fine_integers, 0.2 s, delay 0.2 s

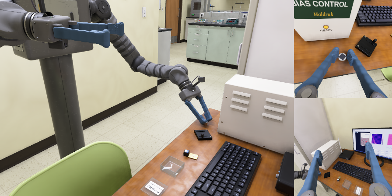R 615 -141 1177, 81 58 -7, 58 -81 -4, 124. L 660 326 768, 74 -16 -66, -21 -98 0, 24. Camera 998 -458 1232, -60 69 -40, 75 66 0
61497,-14118,117655,-19342,-5843,-17814,12400,66004,32582,76759,27703,-2970,12561,2352

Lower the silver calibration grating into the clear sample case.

61497,-14119,117655,-19343,-5843,-17815,12400,66884,27168,79207,27214,-4139,12282,1878
